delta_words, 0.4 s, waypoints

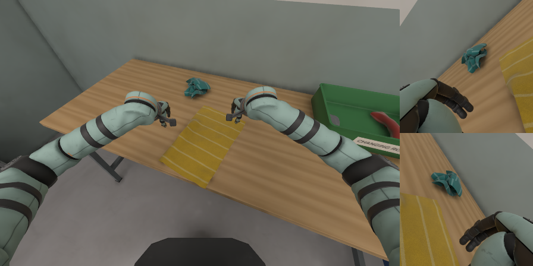R 139 417 428, -1 99 14, -6 -14 99, 35, tips 13 15 105, 18 63 105, 3 63 105. L -131 418 409, 1 99 14, -7 14 -99, 34, tips 12 -16 104, 18 -63 106, 3 -63 105. Base. Head 0 42. Camera 543, 0 77 63, 100 0 0

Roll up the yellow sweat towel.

R left 2 away 1 tipaway 0 close 1t500500500m500500500 L left 2 down 1 away 1 tipaway 0 open 1t500500500i500500500m500500500 B542603362 E500500
